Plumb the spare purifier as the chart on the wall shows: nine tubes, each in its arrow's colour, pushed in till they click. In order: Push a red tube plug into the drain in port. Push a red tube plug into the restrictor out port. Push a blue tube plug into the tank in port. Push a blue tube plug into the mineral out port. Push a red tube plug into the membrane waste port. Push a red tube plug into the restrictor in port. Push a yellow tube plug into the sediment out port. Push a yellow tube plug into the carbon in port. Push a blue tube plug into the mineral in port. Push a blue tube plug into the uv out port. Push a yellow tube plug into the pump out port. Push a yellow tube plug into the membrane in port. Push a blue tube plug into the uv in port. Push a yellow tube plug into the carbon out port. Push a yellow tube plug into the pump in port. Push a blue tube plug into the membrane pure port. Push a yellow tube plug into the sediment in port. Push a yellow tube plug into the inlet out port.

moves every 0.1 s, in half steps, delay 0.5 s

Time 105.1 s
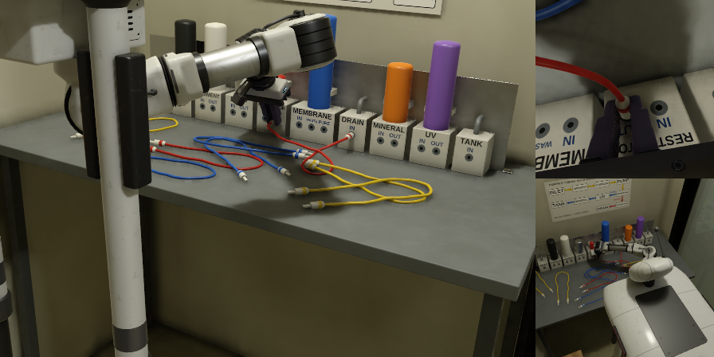C522 R508613635525587542414500551019e518546524

R501470462500532500500e495464487
R508474447500548500505e493462488
R511486437500562500500e498484492
R514496433500568500500e502504496
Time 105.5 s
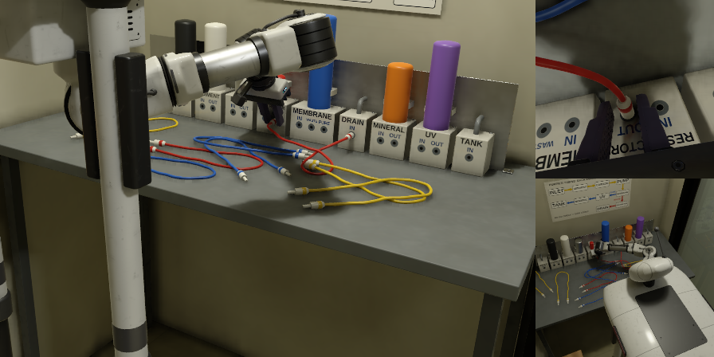C522 R508613634526587543414500552025e518546524

R516500432500572500500
R517500431500574500500
R517500431500574500500
R516502432500572500500e496492505
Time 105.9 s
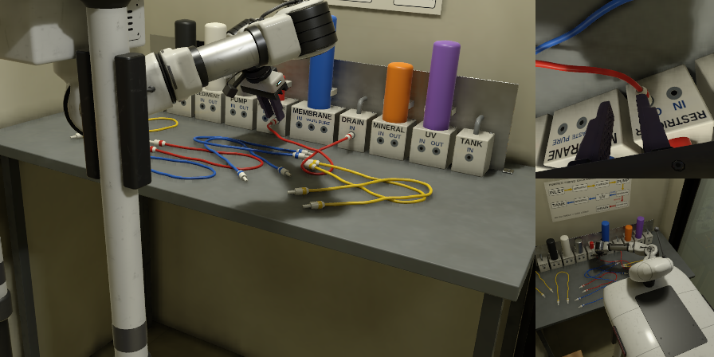C522 R509607624538587532435500576030e517540521

R516502437499566498500e496492505
R513504443497558499500e498496501
R511508461498542501500
R509510476500524500500
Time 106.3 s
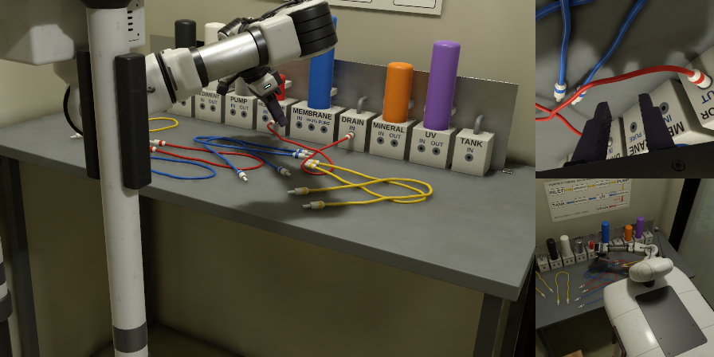C522 R513607610549587509482499598030e517540522

R504508491500510500500
R501504497
hold
hold
